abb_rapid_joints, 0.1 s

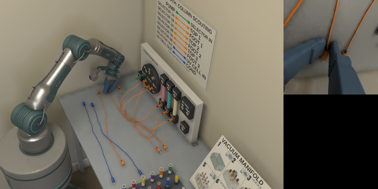R joints -17 55 80 10 63 -69, 569 206 11, -34 6 -94, -92 17 34, 13. Torso joints 161. Base. Camera -201 -1169 1451, 44 58 -69, 79 -61 0
MoveAbsJ [-17.0,55.3,80.1,10.3,62.7,-68.5], vmax, fine, tool0;
g_MoveTo 13.3;
Set_torso [161.3];
Set_base [0.0,0.0,0.0];

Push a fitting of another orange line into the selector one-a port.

MoveAbsJ [-17.0,55.6,79.9,10.2,62.6,-68.5], vmax, fine, tool0;
g_MoveTo 8.3;
Set_base [-0.1,0.0,0.0];
